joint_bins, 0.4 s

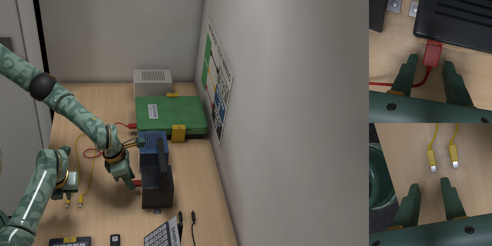R joints 30 35 -62 121 75 -99 16, 309 -76 85, 3 30 -95, 99 -13 -1, 29. L joints 50 -1 -67 64 50 -89 80, 524 -26 58, 36 -3 -93, -10 -100 0, 36. Torso joints 415. Base. Camera 398 -927 1064, 23 74 -64, 97 -23 8

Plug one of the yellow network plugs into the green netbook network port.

129 111 124 110 118 131 129 67 125 151 134 172 150 111 132 83 127 128 128 128
